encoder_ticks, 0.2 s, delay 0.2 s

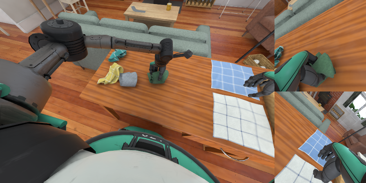R joints -22 66 28 119 59 -62 18, 445 -414 896, 1 0 -100, 100 0 1, 40, tips 15 19 124, 21 74 125, 4 74 125, -12 75 121, -28 77 109. L joints 87 21 -98 94 61 -80 95, 476 -8 821, -31 -9 -95, -91 -27 32, 11, tips 16 -35 124, 21 -61 126, 4 -60 125, -12 -57 122, -28 -58 109. Torso joints 243. Base. Head 15 55. Camera 121 18 1276, 45 15 -88, 26 -97 -3
1803,2796,2370,3405,2719,1342,2258,40,15,19,124,21,74,125,4,74,125,-12,75,121,-28,77,109,3038,2287,930,3117,2743,1141,3124,11,16,-35,124,21,-61,126,4,-60,125,-12,-57,122,-28,-58,109,243,0,0,2048,2218,2675

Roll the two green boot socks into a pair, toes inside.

1803,2796,2370,3405,2719,1342,2258,39,15,19,124,21,74,125,4,74,125,-12,75,121,-28,76,109,3016,2274,989,3010,2899,1120,2991,0,16,-40,123,21,-57,124,4,-59,125,-13,-56,121,-28,-58,109,243,0,0,2048,2218,2675
